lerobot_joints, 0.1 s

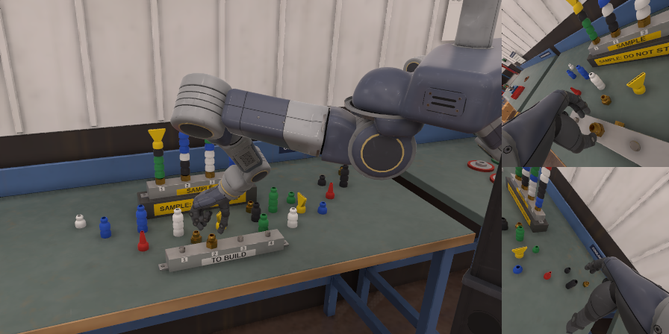R joints 94 59 -63 111 65 -86 2, 408 -418 1107, 0 0 -100, 100 0 0, 96, tips 15 -12 123, 24 105 124, 6 106 125, -10 40 66, -21 39 60. L joints 32 95 -130 99 41 -56 115, 521 184 948, 2 0 -100, -95 -32 -2, 38, tips 15 -20 125, 24 -73 125, 6 -73 126, -10 -40 66, -21 -40 59. Torso joints 686. Base. Camera -221 866 1555, 61 -68 -40, -74 -67 2
{"right_j1.pos": 93.8, "right_j2.pos": 59.5, "right_j3.pos": -63.4, "right_j4.pos": 110.9, "right_j5.pos": 64.9, "right_j6.pos": -85.8, "right_j7.pos": 2.3, "right_grip.pos": 100, "right_thumb_x.pos": 15.1, "right_thumb_y.pos": -12.3, "right_thumb_z.pos": 123.0, "right_index_x.pos": 23.9, "right_index_y.pos": 105.4, "right_index_z.pos": 124.4, "right_middle_x.pos": 5.9, "right_middle_y.pos": 106.3, "right_middle_z.pos": 125.3, "right_ring_x.pos": -9.9, "right_ring_y.pos": 40.1, "right_ring_z.pos": 66.1, "right_little_x.pos": -21.2, "right_little_y.pos": 38.8, "right_little_z.pos": 59.8, "left_j1.pos": 31.6, "left_j2.pos": 95.4, "left_j3.pos": -130.0, "left_j4.pos": 99.1, "left_j5.pos": 41.2, "left_j6.pos": -56.2, "left_j7.pos": 114.5, "left_grip.pos": 39, "left_thumb_x.pos": 15.2, "left_thumb_y.pos": -20.5, "left_thumb_z.pos": 124.6, "left_index_x.pos": 23.8, "left_index_y.pos": -73.3, "left_index_z.pos": 125.1, "left_middle_x.pos": 6.4, "left_middle_y.pos": -73.1, "left_middle_z.pos": 125.5, "left_ring_x.pos": -9.7, "left_ring_y.pos": -40.0, "left_ring_z.pos": 65.7, "left_little_x.pos": -21.0, "left_little_y.pos": -39.6, "left_little_z.pos": 59.2, "t1.pos": 685.7, "forward.pos": 0.0, "left.pos": 0.0, "turn_left.pos": 0.0}

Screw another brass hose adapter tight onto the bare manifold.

{"right_j1.pos": 93.9, "right_j2.pos": 59.2, "right_j3.pos": -63.7, "right_j4.pos": 110.8, "right_j5.pos": 64.7, "right_j6.pos": -85.6, "right_j7.pos": 2.1, "right_grip.pos": 100, "right_thumb_x.pos": 14.9, "right_thumb_y.pos": -12.0, "right_thumb_z.pos": 123.1, "right_index_x.pos": 23.5, "right_index_y.pos": 105.5, "right_index_z.pos": 124.3, "right_middle_x.pos": 5.4, "right_middle_y.pos": 106.3, "right_middle_z.pos": 125.3, "right_ring_x.pos": -10.0, "right_ring_y.pos": 40.2, "right_ring_z.pos": 65.8, "right_little_x.pos": -21.2, "right_little_y.pos": 39.0, "right_little_z.pos": 59.8, "left_j1.pos": 27.7, "left_j2.pos": 94.2, "left_j3.pos": -126.8, "left_j4.pos": 94.7, "left_j5.pos": 46.9, "left_j6.pos": -64.0, "left_j7.pos": 116.4, "left_grip.pos": 39, "left_thumb_x.pos": 14.9, "left_thumb_y.pos": -19.6, "left_thumb_z.pos": 124.4, "left_index_x.pos": 23.7, "left_index_y.pos": -73.3, "left_index_z.pos": 125.1, "left_middle_x.pos": 6.4, "left_middle_y.pos": -73.0, "left_middle_z.pos": 125.6, "left_ring_x.pos": -9.7, "left_ring_y.pos": -39.9, "left_ring_z.pos": 65.4, "left_little_x.pos": -20.8, "left_little_y.pos": -39.6, "left_little_z.pos": 59.3, "t1.pos": 687.0, "forward.pos": 0.0, "left.pos": 0.1, "turn_left.pos": 0.0}
